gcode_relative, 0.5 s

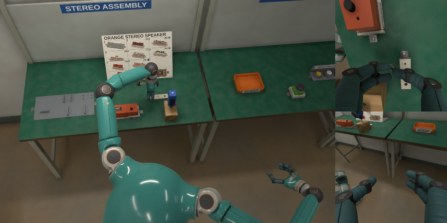R 428 -506 128, 47 67 -58, 82 -57 0, 62, tips 0 -40 145, 12 39 147, -12 39 147. L 597 279 75, -9 -4 -100, 92 39 -10, 1, tips 0 11 129, 12 -9 131, -12 -6 130. Base. Camera -320 -147 1591, 49 17 -86, 40 -91 5

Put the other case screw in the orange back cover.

T1 G91 G1 X0.0 Y0.0 Z0.0 A0.0 B0.0 C0.0 S62.1
T2 G91 G1 X-48.3 Y27.2 Z2.5 A0.2 B-0.1 C19.3 S0.1
